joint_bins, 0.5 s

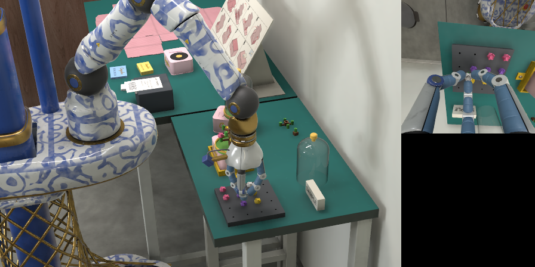R joints 40 36 -5 103 5 42 -113, 398 -321 67, 0 1 -100, 41 91 1, 12, tips 0 -14 147, 13 7 147, -11 7 146. Torso joints 524. Base. Camera 88 -1597 1053, 14 84 -53, 98 -19 -5

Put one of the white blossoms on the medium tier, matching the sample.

92 80 130 170 121 134 169 0 128 128 128 128 128 128 128 128 128 128 128 128 128
